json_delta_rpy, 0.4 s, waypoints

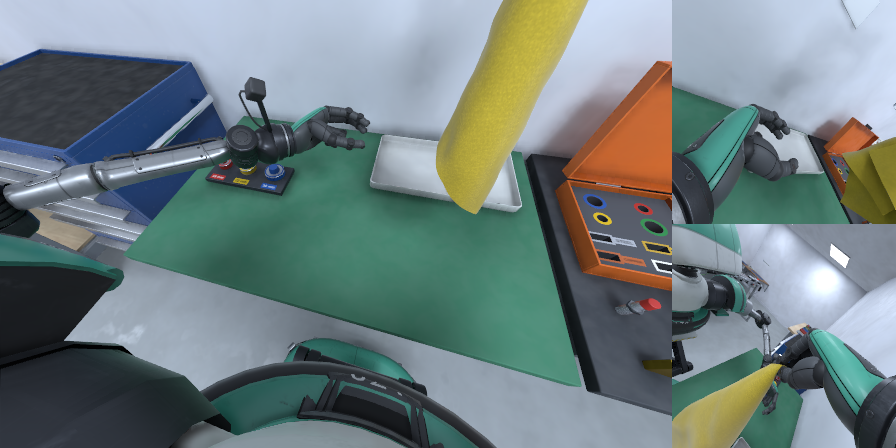R 467 -77 489, -19 40 -90, -39 81 44, 0, tips 15 47 123, 25 53 126, 5 38 120, -10 43 56, -22 42 51. L 526 94 191, 9 -97 -23, -100 -9 -3, 40, tips 15 -19 124, 23 -74 126, 6 -74 125, -10 -40 66, -21 -39 60. Base. Head 16 49. Camera 135 21 467, 52 18 -83, 27 -96 -4

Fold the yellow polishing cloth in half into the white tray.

{"right": {"position": {"x": 28.1, "y": 16.5, "z": 23.7}, "rotation": {"roll": 0.1, "pitch": -0.3, "yaw": -14.3}, "thumb": {"thumb_x": 1.6, "thumb_y": 10.9, "thumb_z": -4.4}, "index": {"index_x": -4.1, "index_y": -12.1, "index_z": -4.9}, "middle": {"middle_x": 0.0, "middle_y": 2.4, "middle_z": 1.8}, "ring": {"ring_x": -0.1, "ring_y": 0.3, "ring_z": -0.2}, "little": {"little_x": 0.7, "little_y": -0.8, "little_z": 0.7}}, "left": {"position": {"x": -3.5, "y": -13.0, "z": 9.3}, "rotation": {"roll": -6.7, "pitch": -2.2, "yaw": 9.8}, "grip": 0.36, "thumb": {"thumb_x": -0.2, "thumb_y": -1.3, "thumb_z": -0.4}, "index": {"index_x": 0.0, "index_y": 0.8, "index_z": -0.5}, "middle": {"middle_x": 0.0, "middle_y": 0.9, "middle_z": -0.5}, "ring": {"ring_x": 0.0, "ring_y": 0.1, "ring_z": 0.0}, "little": {"little_x": -0.2, "little_y": 0.2, "little_z": 0.5}}, "base": {"forward": 0.1, "left": -0.3, "turn_left": 0.0}, "head": {"pan": -0.1, "tilt": 0.0}}
